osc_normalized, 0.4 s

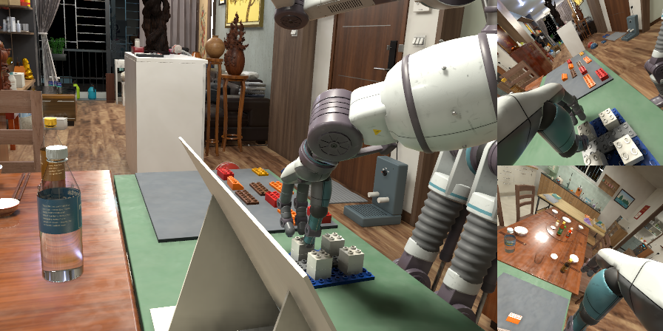R 640 -187 514, 0 0 -100, 100 0 0, 119, tips 21 -14 152, 30 130 154, 6 130 155. L 514 289 64, -1 -2 -100, -19 98 -2, 31, tips 20 -31 153, 34 -82 155, 8 -83 154. Camera 779 1088 398, -19 -95 -25, -98 18 5

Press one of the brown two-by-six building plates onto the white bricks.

[0.000, -0.001, 0.000, 0.000, 0.000, 0.000, -1.00, 0.000, 0.000, 0.000, 0.000, 0.000, 0.000, 0.000, 0.000, 0.000, -0.001, 0.003, 0.078, 0.000, 0.000, 0.000, 0.40, 0.006, 0.001, -0.001, 0.000, -0.011, 0.000, 0.000, -0.007, 0.000]
